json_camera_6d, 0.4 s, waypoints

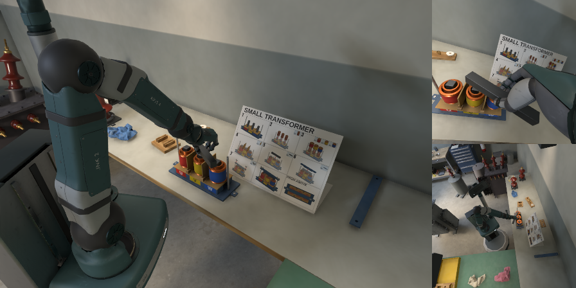R -47 19 1013, -16 59 79, 84 -33 42, 18, tips 16 30 125, 21 64 126, 4 63 125. Base. Camera 814, -4 -82 -57
{"arm": {"position": [-0.047, 0.019, 1.013], "rotation": [-0.511, -0.737, 0.442, 0.844, -0.333, 0.420], "gripper": 0.018, "thumb": [0.016, 0.030, 0.125], "index": [0.021, 0.064, 0.126], "middle": [0.004, 0.063, 0.125]}, "base": [0.000, 0.000, 0.000]}

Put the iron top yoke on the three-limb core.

{"arm": {"position": [-0.048, 0.017, 1.011], "rotation": [-0.505, -0.741, 0.442, 0.847, -0.328, 0.417], "gripper": 0.003, "thumb": [0.020, 0.056, 0.114], "index": [0.020, 0.045, 0.119], "middle": [0.004, 0.055, 0.122]}, "base": [0.091, 0.009, 0.203]}
